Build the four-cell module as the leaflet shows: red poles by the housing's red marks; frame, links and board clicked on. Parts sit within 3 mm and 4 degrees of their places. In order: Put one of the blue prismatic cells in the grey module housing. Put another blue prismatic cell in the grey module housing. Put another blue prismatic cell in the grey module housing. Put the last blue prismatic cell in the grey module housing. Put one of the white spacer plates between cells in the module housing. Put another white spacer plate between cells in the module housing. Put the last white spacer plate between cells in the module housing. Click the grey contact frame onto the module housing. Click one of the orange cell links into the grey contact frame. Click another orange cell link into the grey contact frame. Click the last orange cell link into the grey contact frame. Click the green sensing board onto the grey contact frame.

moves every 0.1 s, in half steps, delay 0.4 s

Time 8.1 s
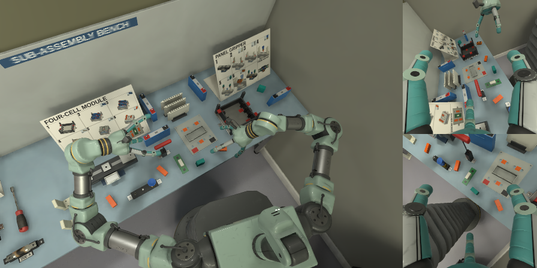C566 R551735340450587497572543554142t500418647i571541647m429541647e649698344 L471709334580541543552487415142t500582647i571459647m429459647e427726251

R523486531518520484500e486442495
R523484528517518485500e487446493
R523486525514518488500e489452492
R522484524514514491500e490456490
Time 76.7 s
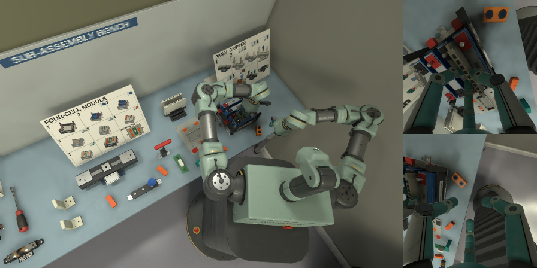C566 R621762370495598518524519405052t500466647i529517646m471517646e693694357 L589773402498600506551506414014t500509648i514488647m486488647e525700377

hold
L500494497t500499500i500502500m501502500
L500488497t500500499i499500500m501500500
L497468497500498500500t500501500i501499500m499499500
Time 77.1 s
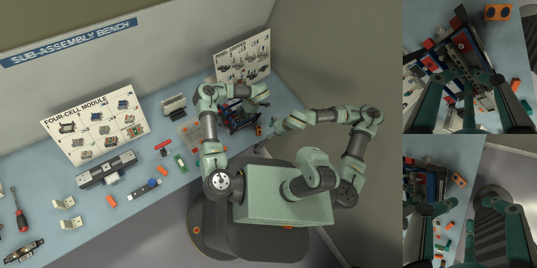C566 R621762370495598519524519405052t500466647i529517646m471517646e693694357 L589776402497600506551507414014t500509648i514488647m486489647e525701377

L493446499501494499500t500501499i502499499m497499499
L468418505506480494500t500503499i504499499m496499499
L439402508513462490500t500511499i508498500m492498500
L408406515524440481500t500516498i510497500m489497500
L391422515532426472500t500511499i506499500m494499500e362490459
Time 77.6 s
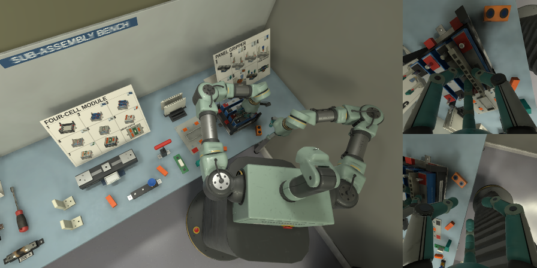C566 R621762370495598518524519405052t500466647i529517646m471517646e693694357 L589773402497600506552507415018t500512649i514487648m485487648e525700377

L386446515536418468500t500504499i501502499m499501499e363518452
L390460517535416467500m503502500
L397472515528412468500
L403478518520410467500i499501500
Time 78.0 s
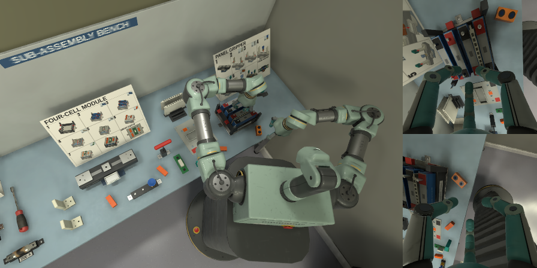C566 R621762370495598519524519405052t500466647i529517646m471517646e693694357 L579758405502599515571509431036t500524647i522485647m477485647e514692375

L406484518511408469500
L407486519505408469500
L407490516499408469500
L408492518499408469500
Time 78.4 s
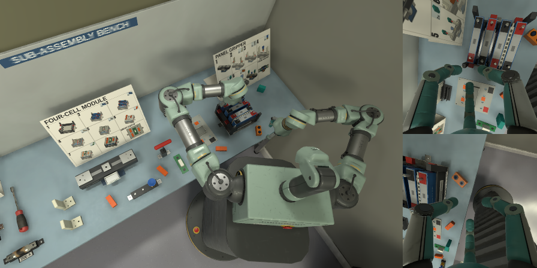C566 R621762370495598518524519405052t500466647i529517646m471517646e693693357 L560751408508593536597502476035t500526646i522487646m478487647e491695366

L410496516501408467500
L408500518501410467500
L408504518501410467500
L408506518501410467500
